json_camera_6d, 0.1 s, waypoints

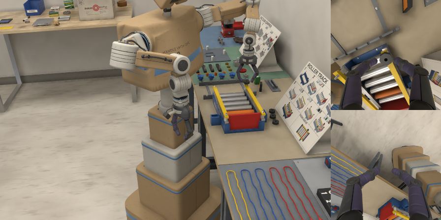R 67 100 1433, 5 86 50, -63 -36 69, 27, tips 0 -22 146, 0 21 147. L 450 -169 1962, 5 86 50, 94 12 -30, 39, tips 0 28 146, 0 -28 146. Base. Camera 995, -5 -86 -50
{"right": {"position": [0.067, 0.100, 1.433], "rotation": [-0.772, 0.356, -0.527, -0.634, -0.359, 0.685], "gripper": 0.027, "thumb": [0.000, -0.022, 0.146], "index": [0.000, 0.021, 0.147]}, "left": {"position": [0.450, -0.169, 1.962], "rotation": [0.323, -0.488, 0.811, 0.945, 0.120, -0.305], "gripper": 0.039, "thumb": [0.000, 0.028, 0.146], "index": [0.000, -0.028, 0.146]}, "base": [0.000, 0.000, 0.000]}

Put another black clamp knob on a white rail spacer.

{"right": {"position": [0.067, 0.100, 1.433], "rotation": [-0.776, 0.352, -0.524, -0.628, -0.360, 0.690], "gripper": 0.027, "thumb": [0.000, -0.022, 0.146], "index": [0.000, 0.022, 0.147]}, "left": {"position": [0.469, -0.170, 1.903], "rotation": [0.176, -0.461, 0.870, 0.982, 0.020, -0.188], "gripper": 0.043, "thumb": [0.000, 0.030, 0.146], "index": [0.000, -0.030, 0.146]}, "base": [0.000, 0.000, 0.000]}
